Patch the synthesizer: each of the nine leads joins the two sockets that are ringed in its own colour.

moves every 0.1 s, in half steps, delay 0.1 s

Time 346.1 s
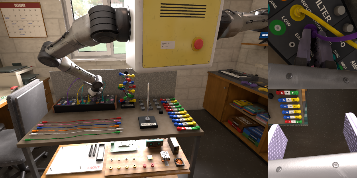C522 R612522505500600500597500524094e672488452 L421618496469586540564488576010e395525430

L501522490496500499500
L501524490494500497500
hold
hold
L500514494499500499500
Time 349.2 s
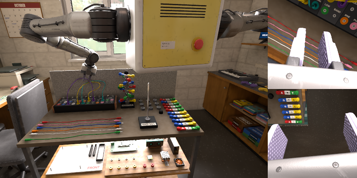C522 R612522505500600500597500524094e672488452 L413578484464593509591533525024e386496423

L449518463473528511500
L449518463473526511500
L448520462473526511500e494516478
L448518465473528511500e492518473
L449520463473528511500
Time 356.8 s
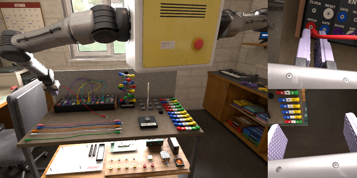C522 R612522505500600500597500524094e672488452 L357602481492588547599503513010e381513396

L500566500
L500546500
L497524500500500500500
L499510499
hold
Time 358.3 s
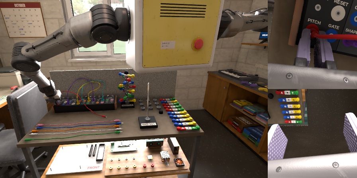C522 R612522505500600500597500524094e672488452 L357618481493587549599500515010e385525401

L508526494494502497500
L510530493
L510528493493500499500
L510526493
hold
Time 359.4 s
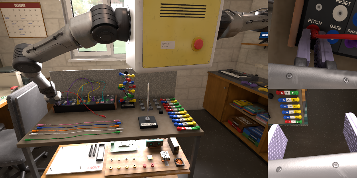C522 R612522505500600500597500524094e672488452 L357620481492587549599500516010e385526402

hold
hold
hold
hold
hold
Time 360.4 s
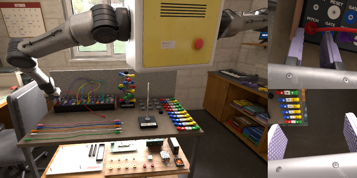C522 R612522505500600500597500524094e672488452 L358608479493588547599498517027e382517397

L515408484478484479500
L525418485474482475500
L546440480472480474500
L566464480474480472500
L576490481475480474500
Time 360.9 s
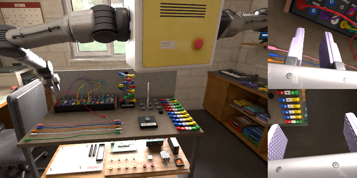C522 R612522505500600500597500524094e672488452 L365591475504596529594486533027e380508392

L579508484474480475500
L579520486472480474500
L579524486472480474500
L577524485474480475500e504508525
L577522485474480475500
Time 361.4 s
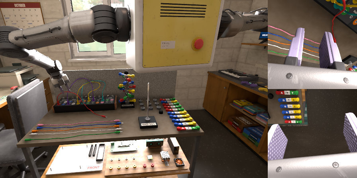C522 R612522505500600500597500524094e672488452 L387594470524597506580476555027e380510396

L575520488475480474500
L575522488475480474500
L573524487474480475500
L575524488474480475500
L575522488474480475500
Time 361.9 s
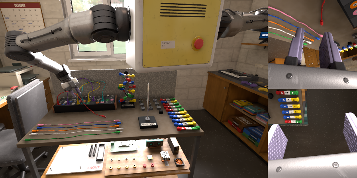C522 R612522505500600500597500524094e672488452 L404599467543590492564476573027e382513401

L575522488475480474500
L572522488475480474500e511524524
L572524488474480475500e512526525
L570526490474480475500e513530524
L570528490474480475500
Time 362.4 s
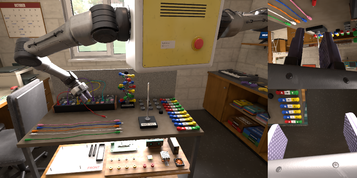C522 R612522505500600500597500524094e672488452 L423605464564575482545483588027e385520407

L568530490475480477500
L568534490477480475500
L562542490477480475500
L559550490477482478500
L546554492485488486500
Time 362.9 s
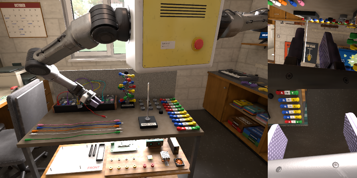C522 R612522505500600500597500524094e672488452 L440615461581555480526496597027e390531411

L534550493493496493500
L517530497
L506510500500500500500
hold
hold
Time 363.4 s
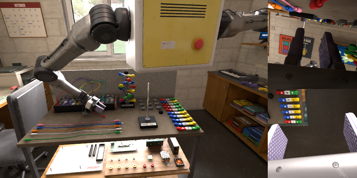C522 R612522505500600500597500524094e672488452 L446623460585550481522500597027e395540414

L499526499
L497550497
L500554497e527532518
L501542499
L500524500
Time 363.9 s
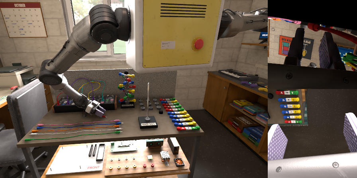C522 R612522505500600500597500524094e672488452 L446631459585550481522500597027e399545416

hold
L500504497501500501473
hold
hold
hold
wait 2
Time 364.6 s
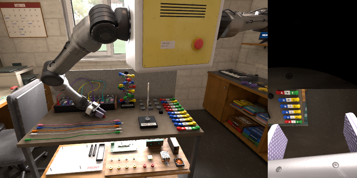C522 R612522505500600500597500524094e672488452 L446633459585549480522500597020e400546417

hold
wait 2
L503504503
hold
hold
L499472504504502501500
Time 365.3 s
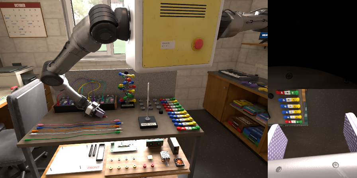C522 R612522505500600500597500524094e672488452 L445633459585550480523500597010e400546417

L495440506509506503500
L485416508516514504500
L480412509524522506500e460434487
L482414513529526508500e464436491
L481416518530528506500e471444492
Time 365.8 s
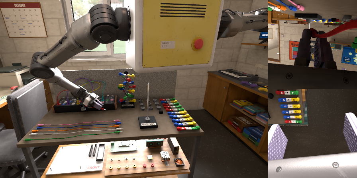C522 R612522505500600500597500524094e672488452 L443616461580556478534488593010e392536413

L474422519527528506500e477450492
L468424525529526508500
L464428529529526508500
L461432532530526506500
L456436535530528506500
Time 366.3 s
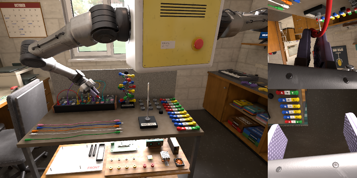C522 R612522505500600500597500524094e672488452 L435596467571567476556468576010e386522411

L454442539529528508500
L452446542529526508500
L450450541529526508500
L449452540529526508500
L449454542529526508500
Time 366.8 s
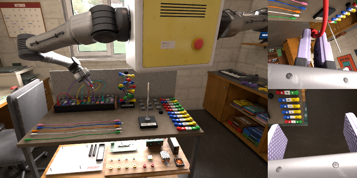C522 R612522505500600500597500524094e672488452 L423582477561577479574455550010e385515412

L449454542530526506500e499476513
L449452542530528506500
L447452541530528509500
L449454540530526509500
L450454541529526508500
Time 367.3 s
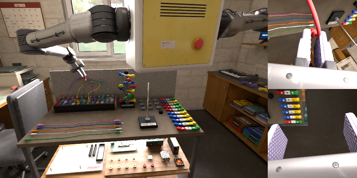C522 R612522505500600500597500524094e672488452 L410569488552585487585451518010e384510415

L449454540529526508500
L447454541529526508500
L446460540530526506500
L445480541531526508500
L447504538530526509500
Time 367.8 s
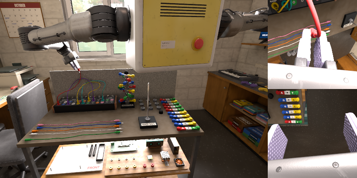C522 R612522505500600500597500524094e672488452 L396558499545589499588455484010e385507419

L464538526530526509500
L482566510530526509500e500524497
L494582497529526508500e498526482
L498584493529526508500e498530479
L501584493530526506500e499534477
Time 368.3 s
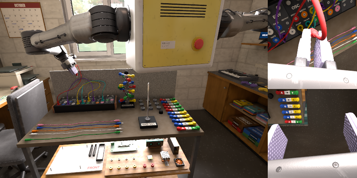C522 R612522505500600500597500524094e672488452 L389571503540591513583470454010e386511420

L504584493531528508500
L501584493530528509500
L500586494529526508500
L501594496523520505500
L501602493517514505500
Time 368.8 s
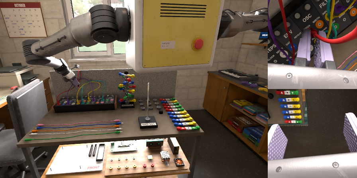C522 R612522505500600500597500524094e672488452 L390594502540588527570490430010e387521415

L502594483
L501576473504502501500e511532497
L500552467
L502532469
L502514480
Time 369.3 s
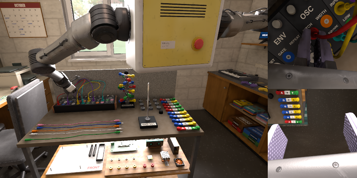C522 R612522505500600500597500524094e672488452 L390613496540587530567495426010e391531415

L501504493
hold
hold
L500504500
L500508500
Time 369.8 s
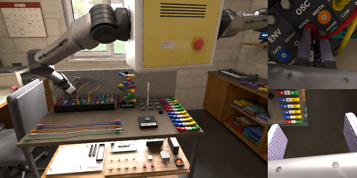C522 R612522505500600500597500524094e672488452 L390614494540587530567495426010e390532413

L500510500
L500512500
L500514500
L500514500
L500516497499500501500
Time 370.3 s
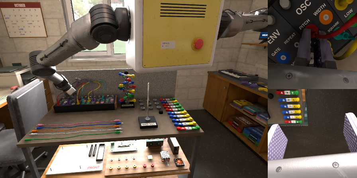C522 R612522505500600500597500524094e672488452 L390617494540587530567495426010e391534414

L503522494496500502500
L505524491
L507528490496500502500
L508532488494502503500
L508534488
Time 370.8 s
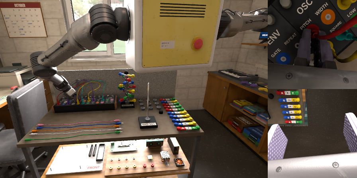C522 R611522505500600500597500524094e672488452 L390619495540587530567495426010e392535414

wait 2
L508526488
hold
L508524488
L507514493496500502500
L504506496497498500500
L503500497499500499500
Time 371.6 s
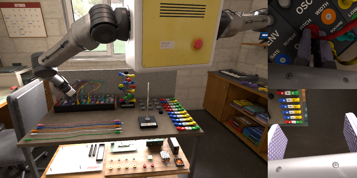C522 R611522505500600500597500524094e672488452 L390620494540587530567495426009e393536415

L501498499499500499512
hold
hold
hold
hold
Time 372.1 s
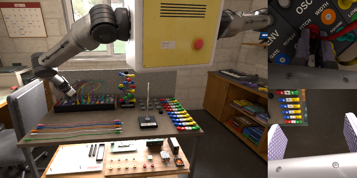C522 R612522505500600500597500524094e672488452 L390619494539587530567495426017e393535415

L500500500
hold
hold
L496468496
L493436493500498500503
L488414489491490497500e467440471
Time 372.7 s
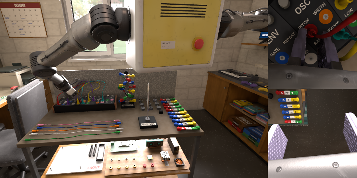C522 R612522505500600500597500524094e672488452 L390615494540587530567495426021e392534414

L493416487483482492500
L500424489476476488500
L505436486473474488500
L514444480473472488500
L522452474473472488500
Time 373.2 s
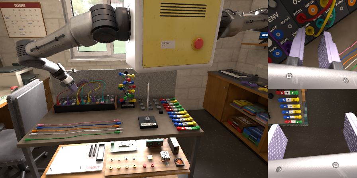C522 R612522505500600500597500524094e672488452 L389596491541589522578478442024e385521408

L537468469471472487500
L547484468471474487500
L553498467473474488500
L553508467473472488500
L554514469473472488500
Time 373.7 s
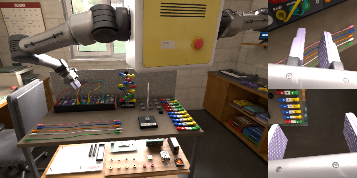C522 R612522505500600500597500524094e672488452 L400590482546588510586459471024e383516403

L554516472473472488500e499496501
L553516473471472489500e500500500
L550514473471472489500e500502500
L552516472473472488500
L552516472473472488500
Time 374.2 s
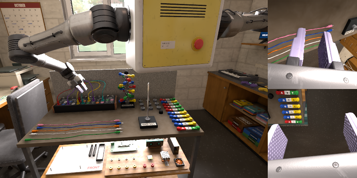C522 R612522505500600500597500524094e672488452 L415595474554584500584447509024e383517402

L552516472473474488500
L552514474473474488500
L552514474473472488500
L552516474473472488500
L552516474473472488500
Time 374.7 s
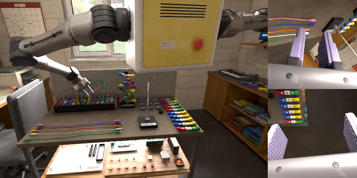C522 R612522505500600500597500524094e672488452 L427598467561579495574445539024e383519402

L550514476473472488500
L550514476473472488500
L550516476473472488500
L550516476473472488500
L549516477473472488500
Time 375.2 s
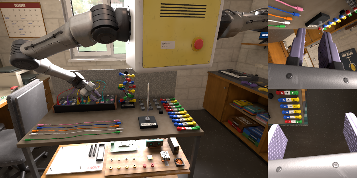C522 R612522505500600500597500524094e672488452 L440602461571570493555452568024e384522401

L549516477473474488500
L549516477473474488500
L549518477474472489500e506512503
L546518477474472489500
L545520479473472488500
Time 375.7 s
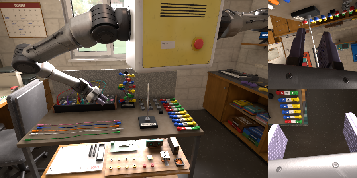C522 R612522505500600500597500524094e672488452 L453606455579562496531467589024e385526401

L545522479473472488500
L545526479473472488500
L543528480471472489500
L540536480471472489500
L538542481476474491500
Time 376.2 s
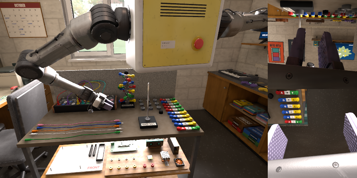C522 R612522505500600500597500524094e672488452 L464613449585553502505489599024e388532401

L535548481484484493500
L528546485493492496500
L515530492
hold
hold
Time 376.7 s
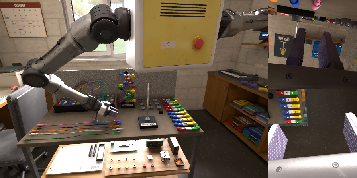C522 R612522505500600500597500524094e672488452 L471623446587550506494500600024e392542400

hold
L500524497
L501548496
L501554496
L501542499
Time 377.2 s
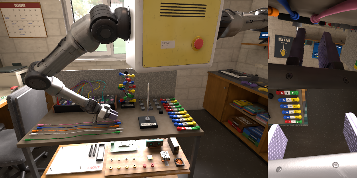C522 R612522505500600500597500524094e672488452 L471629445587550506494500600024e394545400

L499524499
L499508501
hold
L500504500500498503475
hold
hold
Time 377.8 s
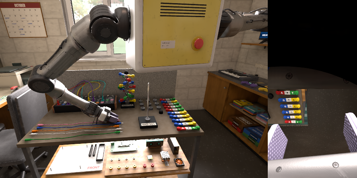C522 R612522505500600500597500524094e672488452 L471633445587550506493500600025e397548400

L500504500500500500500
hold
L500504500
hold
hold
hold
